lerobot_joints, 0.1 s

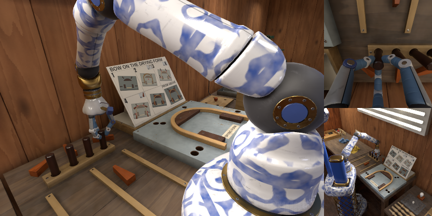R joints 28 52 -30 81 29 55 -76, 432 -403 86, 0 0 -100, 98 18 0, 18, tips 0 -16 146, 15 9 146, -15 9 146. Torso joints 574. Base. Camera 283 223 414, -13 -92 -37, -98 17 -6
{"j1.pos": 28.5, "j2.pos": 51.7, "j3.pos": -30.1, "j4.pos": 81.4, "j5.pos": 28.6, "j6.pos": 54.6, "j7.pos": -76.1, "grip.pos": 13, "thumb_x.pos": 0.0, "thumb_y.pos": -16.3, "thumb_z.pos": 145.7, "index_x.pos": 15.0, "index_y.pos": 9.2, "index_z.pos": 145.9, "middle_x.pos": -14.6, "middle_y.pos": 8.8, "middle_z.pos": 145.7, "t1.pos": 574.3, "forward.pos": 0.0, "left.pos": 0.0, "turn_left.pos": 0.0}

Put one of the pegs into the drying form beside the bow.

{"j1.pos": 28.4, "j2.pos": 51.5, "j3.pos": -30.1, "j4.pos": 81.4, "j5.pos": 28.5, "j6.pos": 54.8, "j7.pos": -76.0, "grip.pos": 18, "thumb_x.pos": 0.0, "thumb_y.pos": 14.1, "thumb_z.pos": 125.3, "index_x.pos": -21.9, "index_y.pos": -12.7, "index_z.pos": 113.5, "middle_x.pos": 21.1, "middle_y.pos": -12.7, "middle_z.pos": 114.3, "t1.pos": 574.3, "forward.pos": 0.0, "left.pos": -0.1, "turn_left.pos": 0.0}
